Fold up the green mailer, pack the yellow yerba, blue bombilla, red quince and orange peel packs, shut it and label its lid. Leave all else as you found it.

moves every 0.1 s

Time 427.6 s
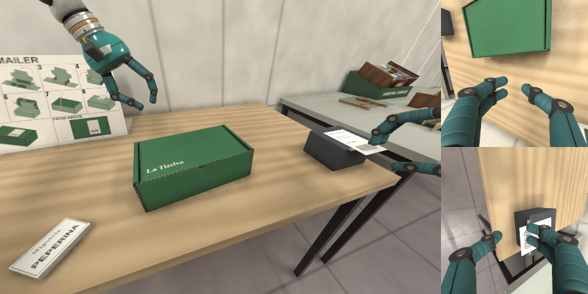C533 R589544311482584551476446581039t500471645i512527646m488528647e639462227 L451527349542590512414544474022t500520645i512481647m488481646e393473275 E500533

R529508501505498499500
hold
R501500501
hold
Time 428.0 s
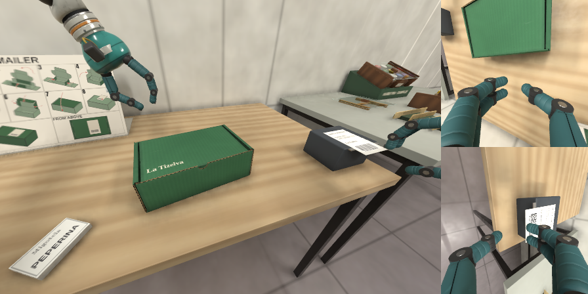C533 R597546312482582554474443578039t500471645i512527646m488528647e639460224 L451527349542590512414544474022t500520645i512481647m488481646e393473275 E500533

R500500500
R499501502
R496505511501501500500e499509509
R494508522e497516518
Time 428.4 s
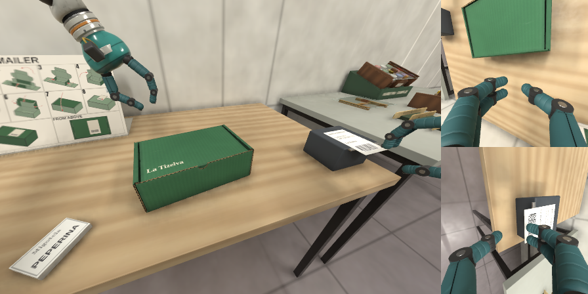C533 R596547314482582555475442578039t500471645i512527646m488528647e639462226 L451527349542590513414544474022t500520645i512481647m488481646e393473275 E500533

R492506527
R492502526
R493500519
R495500513
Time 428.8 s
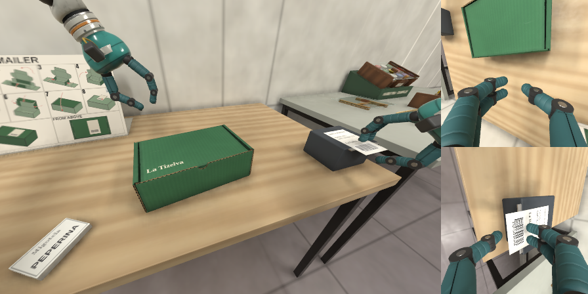C533 R593549324482582555475442578039t500471645i512527646m488528647e637469234 L451527349542590512414543474022t500520645i512481647m488481646e393473275 E500533

R496500511
R497500510
R498500506
hold
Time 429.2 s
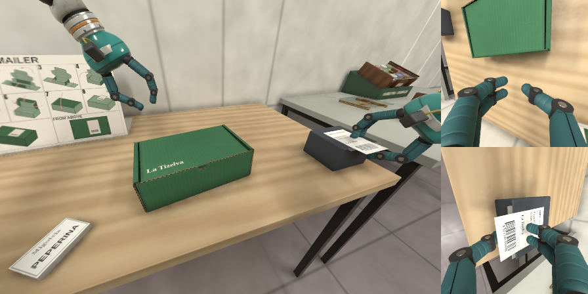C533 R592549328483582555475442578039t500471645i512527646m488528647e636471237 L451527349542590512414543474022t500520645i512481647m488481646e393473275 E500533

hold
R501499499t500504500i500496500m500496500
R501499498t500505500m500495500
R501499497t500505500i500496500m500495500
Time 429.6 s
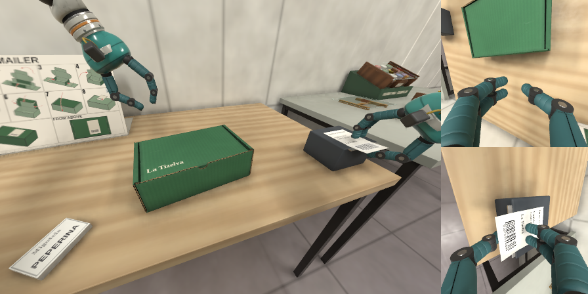C533 R592548328482582555475442578034t500474645i512525646m488525647e636471237 L451527349542590512414544474022t500520645i512481647m488481646e393473275 E500533

R501499497t500505500i500496500m500495500
R501499497t500505500i500496500m500495500
R501499497t500505500i500496500m500495500
R501499497t500505500i500496500m500495500
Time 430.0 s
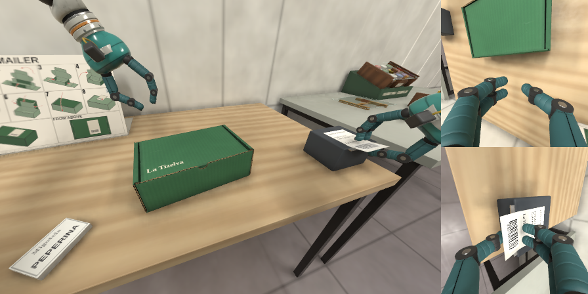C533 R592548326483582555475442578023t500480645i512521646m488519647e637470235 L451527349542590512414544474022t500520645i512481647m488481646e393473275 E500533

R501499497t500505500i500496500m500495500
R501499497t500505500i500496500m500495500
R501499497t500505500i500496500m500495500
R501499497t500505500i500496500m500495500
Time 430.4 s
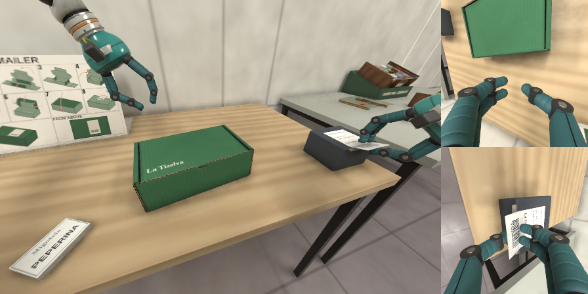C533 R593547325482582555475442578012t500486645i512516646m488514647e637469234 L451527349542590512414544474022t500520645i512481647m488481646e393473275 E500533

R501499497t500505500i500496500m500495500
R501499497t500505500i500496500m500495500
R501499498t500505500i500496500m500495500
Rt500503500i500496500m500499499
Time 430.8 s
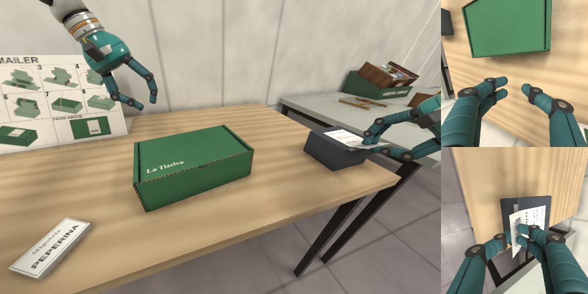C533 R593547324483582555475442578003t500491646i512512646m488510648e637468233 L451527349542590512414544474022t500520645i512481647m488481646e393473275 E500533

R500500499t500499500i500496500m500499499
Ri500495500
Rt500504498i500499499m500496498
Rt500511496i500496498m500492497
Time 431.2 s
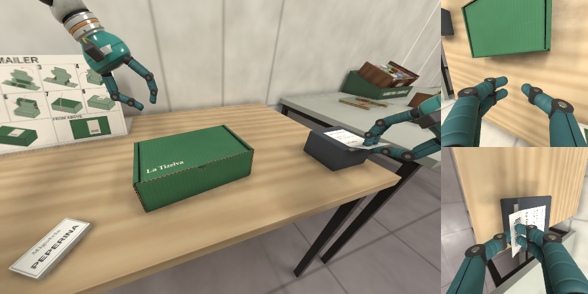C533 R593547324482582555475442578002t500490646i512509647m488510647e637468233 L451527349542590512414544474022t500520645i512481647m488481646e393473275 E500533

Rt500515493i500493496m500489496
R501500498i500491496
R503499491499500500500i500490496m500488495
R506495482
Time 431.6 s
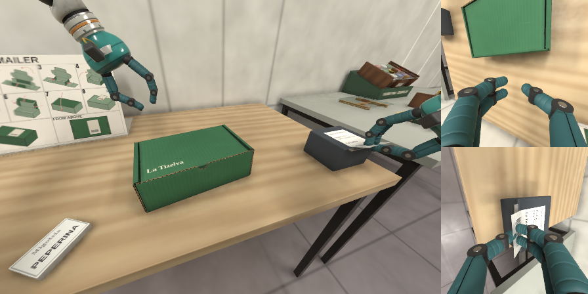C533 R593547322482582555475442578000t500495645i512510646m488510647e638467232 L451527349542590512414544474022t500520645i512481647m488481646e393473274 E500533

R508488477t500510495m500487495
R508481477499500500500m500488495
R507472479t500509496i500490495
R506464481
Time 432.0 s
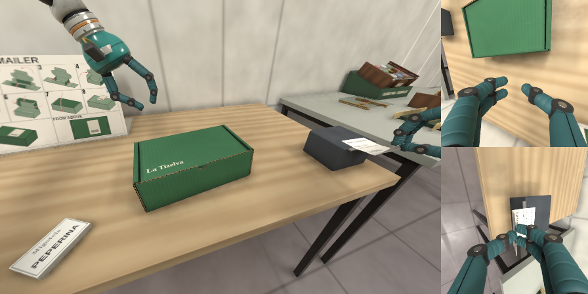C533 R597538313483582554475443578000t500496644i512509646m488508647e639456223 L451527349542590512414544474022t500520645i512481647m488481646e393473275 E500533

R505455486
R502453493
R500470498i500491496
R500490500
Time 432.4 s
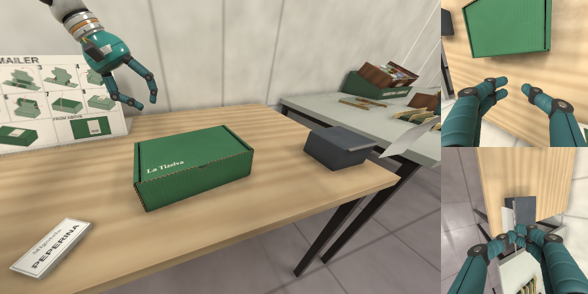C533 R598521309483582554475443578000t500495644i512508646m488507646e637444215 L451527349542590513414544474022t500520645i512481647m488481646e394473275 E500533

R500499501
hold
hold
hold
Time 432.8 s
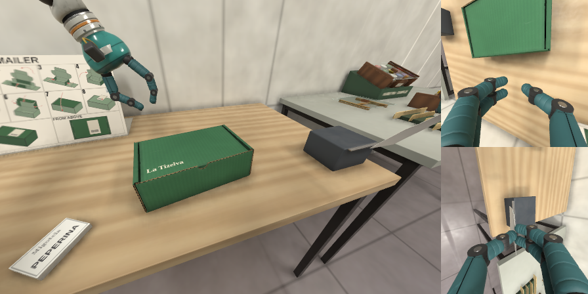C533 R598521309482582554475443579000t500495644i512508646m488507646e637444215 L451527349542590512414544474022t500520645i512481647m488481646e393473275 E500533

R480496504500499500500 L498499499
R459492507500498500500 L495498497
R449490509500498500500 L494498497
R449491509500498500500 L494498497
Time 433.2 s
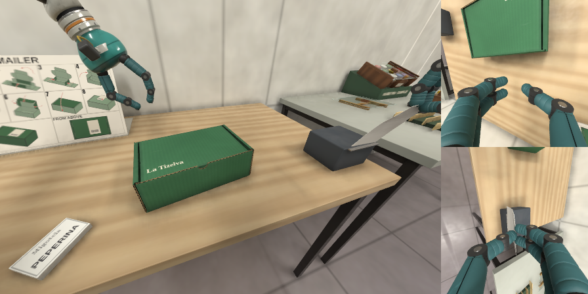C533 R584518311481582554474443578000t500495644i512508646m488507646e638450223 L449526348542590513414544474022t500520645i512481647m488481646e392472274 E500533

R450493508500498500500e495526540 L494498496
R450494508500498500500e491524543 L494498496
R449495508500498500500 L494498497
R449495509501498500500 L494495498
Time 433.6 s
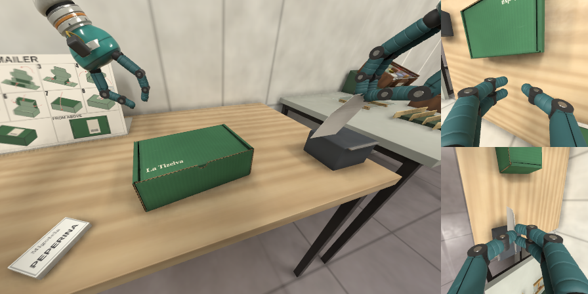C533 R562515315480582553471443577000t500495644i512508646m488507646e634461241 L446524347542590513414544475022t500520645i512481647m488481646e389471272 E500533

R450500508500498500500t500508496 L494500496
R450499509500498500500 L494499496
R450498509500498500500 L494497496
R450500508500498500500 L494498496
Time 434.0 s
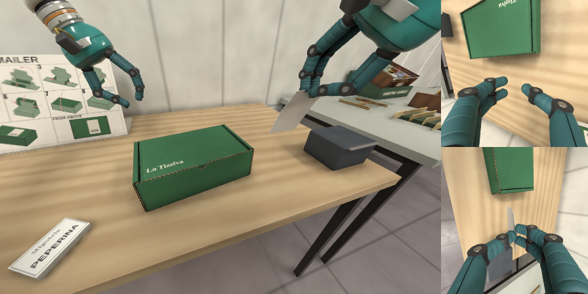C533 R540514319478582553469443576000t500495644i512508646m488507646e621471262 L444524345542590513414544474022t500520645i512481647m488481646e387471270 E500533

R450501508501498500500e461510538 L494498497
R450501508501498500500 L495498497
R450501508500498500500 L495497497
R450502508500498500500 L494497497
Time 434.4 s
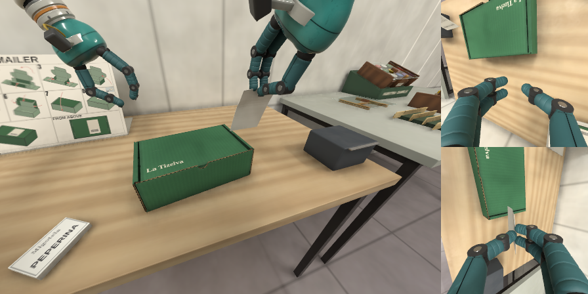C533 R518515323477582552467443575000t500495644i512508646m488507646e603475277 L441523344542590512414543474022t500520645i512481647m488481646e386470269 E500533

R450504508 L494498496
R450504508501498500500 L494498496
R450504508e454502517 L494498497
R454505508500498500500e458500512 L494498497
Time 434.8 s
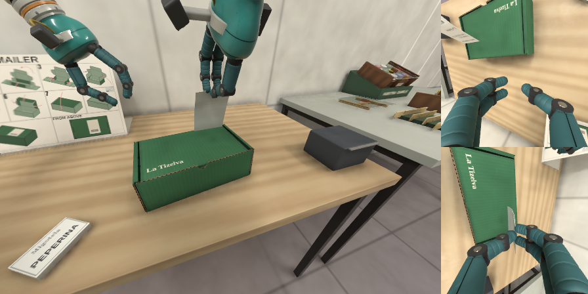C533 R495516327476582552465443574000t500495644i512508646m488507646e583477287 L439522342542590513414544474022t500520645i512481647m488481646e384470267 E500533

R471503505
R490501501
Rt500507497i500490495m500489495
R502500500
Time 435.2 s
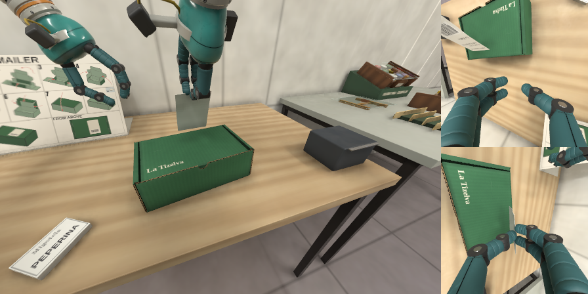C533 R488518328476582552464443574000t500495644i512508646m488507646e575478288 L438522342542590512414544474022t500520645i512481647m488481646e383470266 E500533

hold
hold
L499500500
hold
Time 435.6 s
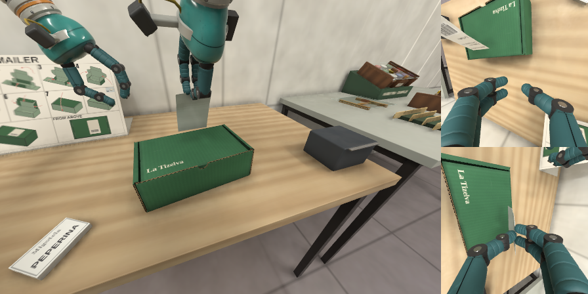C533 R488518328475582552464443574000t500495644i512508646m488507646e576478288 L438522342542590512414544474022t500520645i512481647m488481646e383470266 E500533

L499500500
hold
hold
hold
R499504502
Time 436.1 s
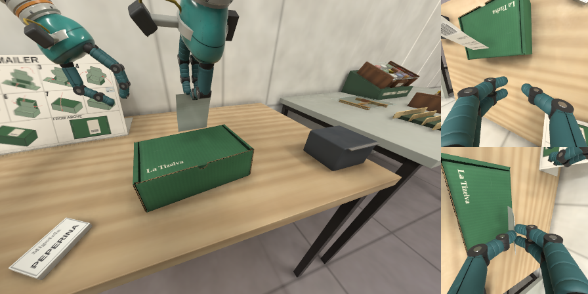C533 R488518328475582552464443574000t500495644i512508646m488507646e576478288 L438522342542590512414544474022t500520645i512481647m488481646e383470266 E500533

R498508504500500501500
R497510504
R498510503
R500510498500499500500
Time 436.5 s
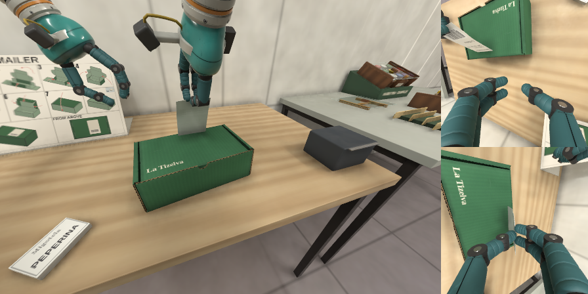C533 R487522330475582552464442574000t500495644i512508646m488507646e575480288 L438522342542590512414544474022t500520645i512481647m488481646e383470266 E500533

R503509493
R505509491
R506510490
R506513487
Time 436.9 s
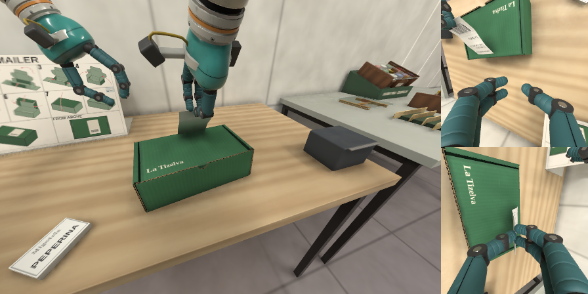C533 R489526325474582552464442573000t500495645i512508645m488507646e578483287 L438522342542590512414544474022t500520645i512481647m488481646e383470266 E500533

R507517485
R507520486
R506521488
R504518491
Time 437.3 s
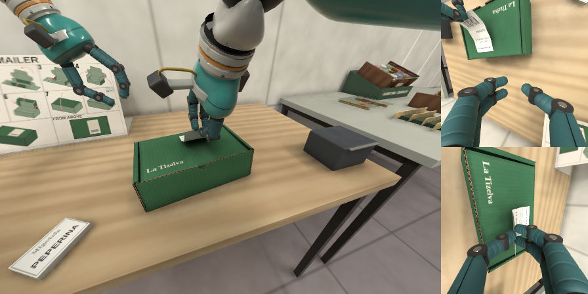C533 R492535319474582551464442573000t500495645i512508645m488507646e581488285 L438522342542590512414544474022t500520645i512481647m488481646e383470266 E500533

R503514494e503506498
R502512496e502504499
R502511497
R502507498
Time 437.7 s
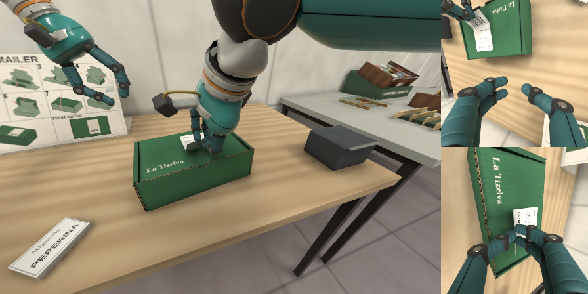C533 R493540318474582551464442573000t500495645i512508645m488507646e582491284 L438522342542590512414544474022t500520645i512481647m488481646e383469266 E500533

hold
hold
hold
hold
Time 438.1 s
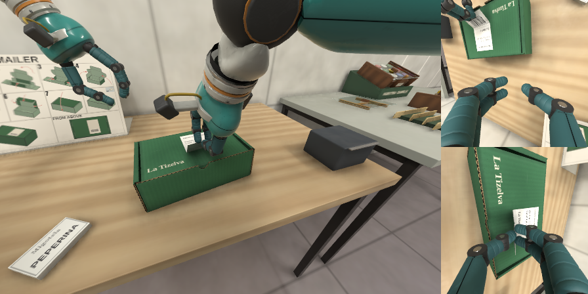C533 R493540318474582551464442573000t500495645i512508645m488507646e582491284 L438522342542590512414544474022t500520645i512481647m488481646e383469266 E500533

hold
R500500501
hold
hold
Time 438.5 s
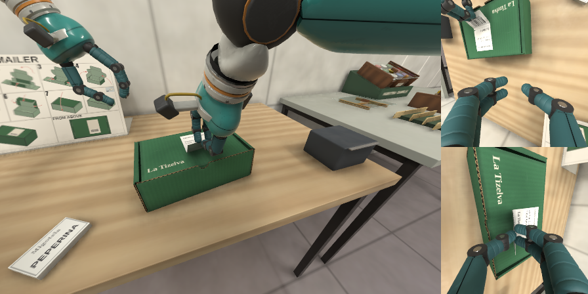C533 R493540318474582551464442573000t500495645i512508645m488507646e582491284 L438522342542590512414544474022t500520645i512481647m488481646e383469266 E500533

hold
R499501503493500497500t500504499i500495498m500494497
R498501506487501493500t500501500i500499500m500499500
R497502507484501492500t500498500i500502500m500502500
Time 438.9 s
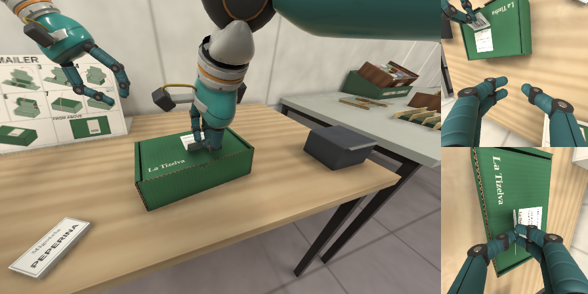C533 R493540319479587544462451579000t500494645i512508646m488507646e579489285 L438521342542590513414544474022t500520645i512481647m488481646e383469266 E500533

R496503506484500492500t500497500i500503500m500503500
R496504507484500492500t500495500i500504499m500503499
R496505507483500492500t500488501i500509500m500508499
R496506507481500491500t500483503i500509501m500509500
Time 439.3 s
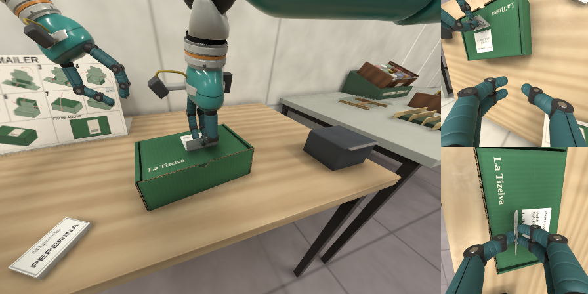C533 R492541321491598518457480588005t500491642i512515645m488513646e569485288 L438522342542590512414543474022t500520645i512481647m488481646e383469266 E500533

R496505507479500489500t500481504i500505501m500507501
R496505507478499489500t500484504m500503501
R496504506480499490500t500491502
R498501503487500494500t500497501
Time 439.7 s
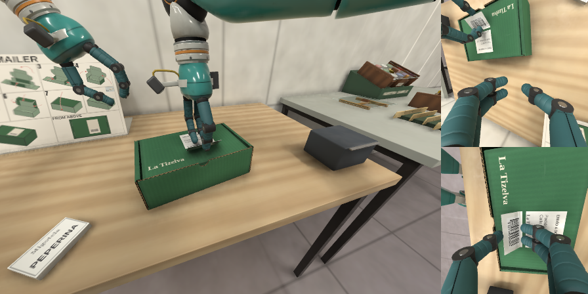C533 R491542323507599487456515589028t500473646i512518646m488518647e550482289 L438522342542590512414543474022t500520645i512481647m488481646e383469266 E500533

Rt500501500
R500499500499500499500t500503500
Rt500504500
Rt500504500
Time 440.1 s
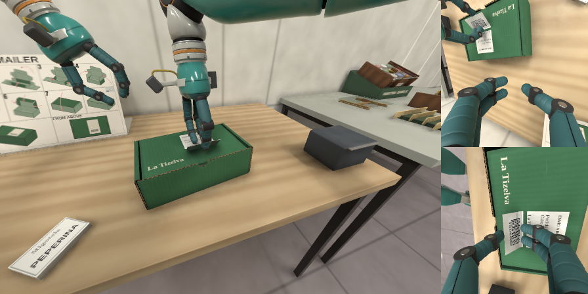C533 R491542323508598484457518588026t500475647i512518646m488518647e546481288 L438521342542590513414544474022t500520645i512481647m488481646e383469266 E500533

Rt500505499
R500503501t500505499
R500506500t500505499
R500506500t500505499
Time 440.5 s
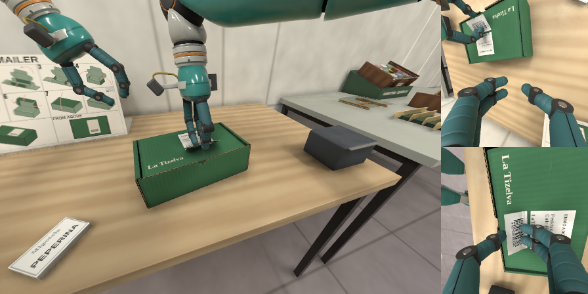C533 R491543323508598484457518588021t500479646i512518646m488518647e546482288 L438522342542590512414544474022t500520645i512481647m488481646e383469266 E500533

R499506500
R499507500
R499508500500500501500
Rt500505499
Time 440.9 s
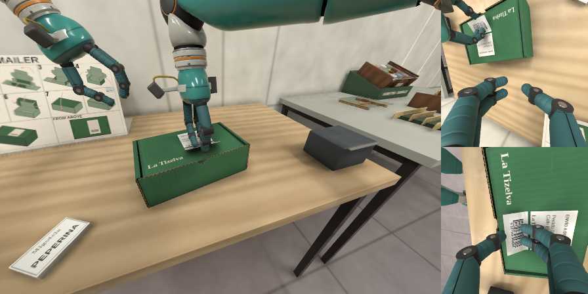C533 R490544324507599486456516589022t500478646i512518646m488517645e546482288 L438522342542590512414544474022t500520645i512481647m488481646e383469266 E500533

R500505499t500506498i500500501
Rm500502502
Rt500507497i500501501
hold
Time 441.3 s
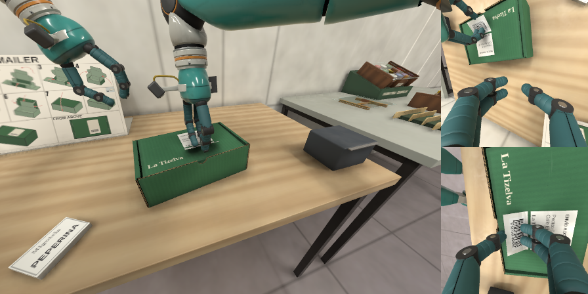C533 R491544324507599486456516589021t500479646i512518646m488517646e546482288 L438522342542590512414543474022t500520645i512481647m488481646e383470266 E500533

Rt500507498m500502502
Rt500507498m500503502
Rt500504499i500499500m500501501
Rt500506498i500497499m500499500
R500505499t500502499i500501500m500502501
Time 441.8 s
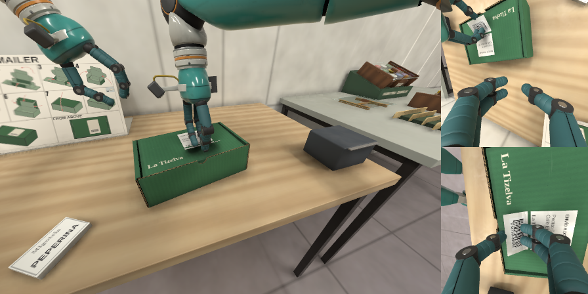C533 R491544323507599486456516589021t500479646i512518646m488517646e546482288 L438522342542590512414543474022t500520645i512481647m488481646e383469266 E500533

R501504497t500493500i500509501m500510501
R501503496t500485500i500517501m500518501
R502503496t500482500i500518500m500519501
R502501496t500483500i500519500m500518501 L500499500
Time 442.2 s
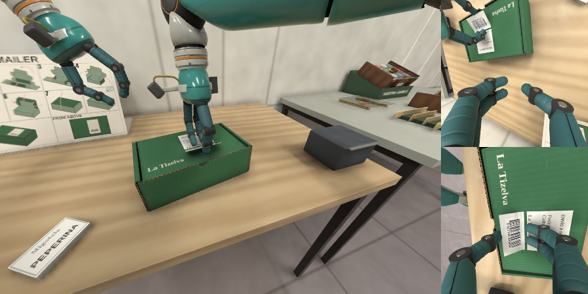C533 R491544322507599485456516589037t500472645i512526646m488526645e548483288 L438521342542590512414544474022t500520645i512481647m488481646e383469266 E500533

R502502496t500484500i500517500m500517501
R502502496t500486500i500515501m500516501
R502503497t500498500i500512501m500514501
R502503498t500503500m500512501
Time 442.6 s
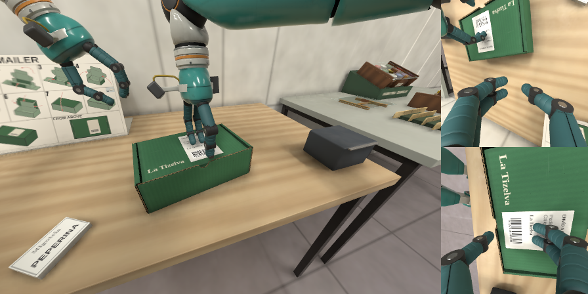C533 R491544321507599486456516589063t500458645i512539646m488538646e549483289 L438521342542590513414544474022t500520645i512481647m488481646e383469266 E500533

R502504498t500505500
R502504498i500506501
R502504498m500507501
R502504498i500503501
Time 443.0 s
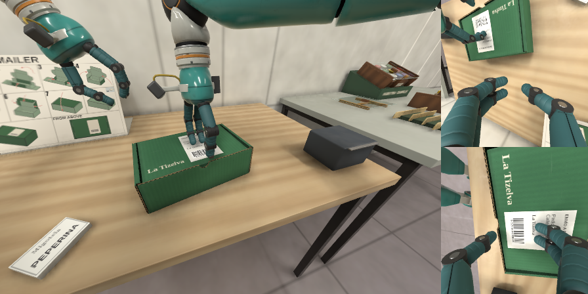C533 R492543320507599486456516589063t500461645i512542646m488541646e551483289 L438521342542590513414544474022t500520645i512481647m488481646e383469266 E500533

R503504497i500501501m500504501
Ri500500501m500503501
Ri500498501m500501501
Ri500496501m500499501
Ri500495501m500498501
Ri500494501m500497501
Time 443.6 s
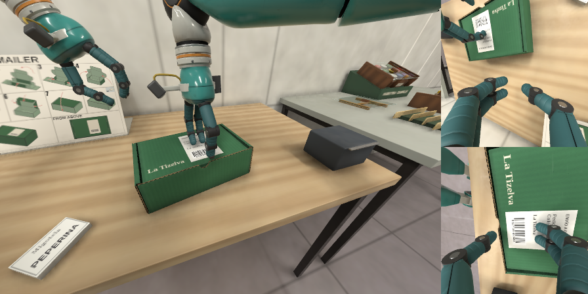C533 R492543319506599486456515589064t500462645i512543647m488542647e552483289 L438521342542590512414544474022t500520645i512481647m488481646e383469266 E500533

Ri500493500
R500500500500500500500i500494500m500496501
R501495499499500499500m500495500
R502489498499501499500i500500499m500495500
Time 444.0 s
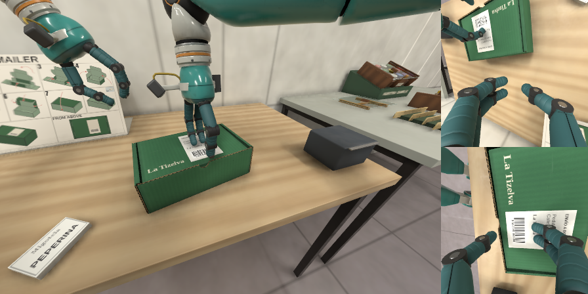C533 R492542319507599486456515589059t500462645i512536647m488539648e552483289 L438521342542590512414543474022t500520645i512481647m488481646e383469266 E500533

R499491505502501500500m500498499
R493498515506500502500
R490503521508500504500
R489505522508500504500
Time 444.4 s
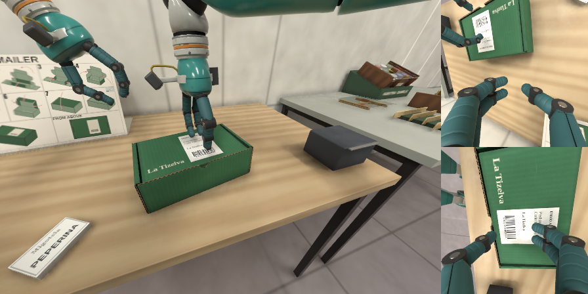C533 R490540325504600494457507590058t500462645i512537646m488537647e551481289 L438521342542590513414544474022t500520645i512481647m488481646e383469266 E500533

R493506515505500503500
R497508506
R499507501
R500504500501500500500
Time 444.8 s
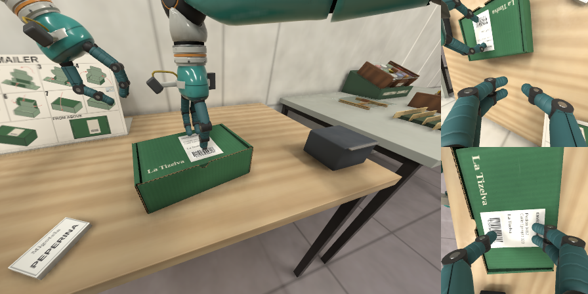C533 R488543329501600498456502590058t500462645i512537646m488537647e549482289 L438521342542590513414544474022t500520645i512481647m488481646e383469266 E500533

hold
hold
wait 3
R499501499
hold
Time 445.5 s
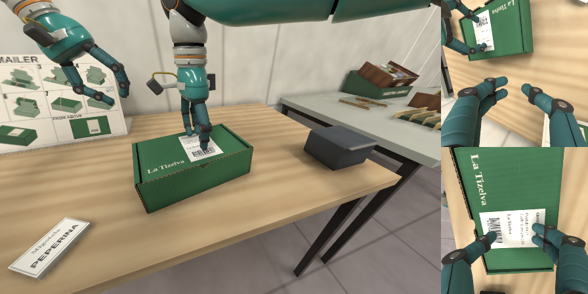C533 R488543329501600499457502590058t500462645i512537646m488537647e549483289 L438521342542590513414544474022t500520645i512481647m488481646e383469266 E500533

hold
hold
R500501500
R500504500500500501500
R499508501
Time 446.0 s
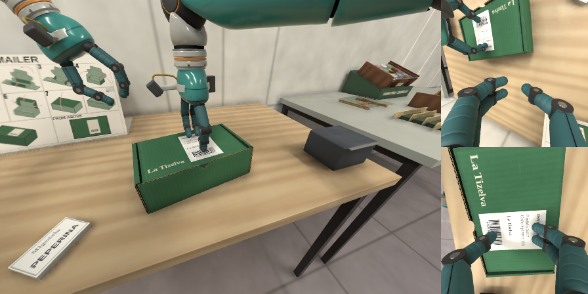C533 R488544329500600499456501590058t500462645i512537646m488536646e549483288 L438521342542590513414544474022t500520645i512481647m488481646e383469266 E500533

R499509502
R500510501500499500500
R500508500500499500500i500502501
Rm500504502
